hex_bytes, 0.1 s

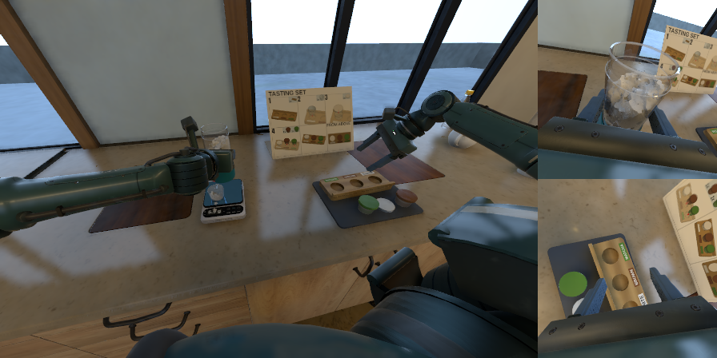R 318 307 503, -49 84 24, -9 -33 94, 75. L -142 260 449, 0 35 94, 100 0 0, 67. Base. Camera 445, 0 62 79, 100 0 0

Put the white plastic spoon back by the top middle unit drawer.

80080080080080080050F8008008008008008007B880B81176D
